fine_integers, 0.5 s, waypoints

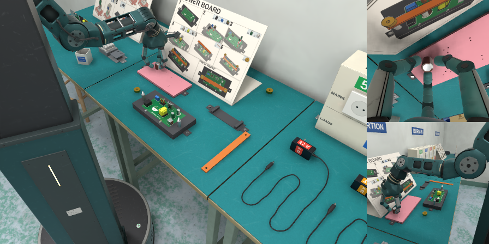R 264 -435 36, 0 0 -100, -81 59 0, 28, tips 0 -23 153, 19 11 153, -19 11 153. Base. Camera -781 -198 754, 67 -22 -71, -33 -94 -2
26436,-43453,3624,14196,-27993,31,2802,0,-2264,15271,1889,1091,15278,-1947,1124,15306,0,0,0

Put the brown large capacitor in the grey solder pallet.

26438,-43479,3620,14190,-27994,41,448,0,-1524,15223,1283,730,15235,-1216,748,15265,-14,1,1
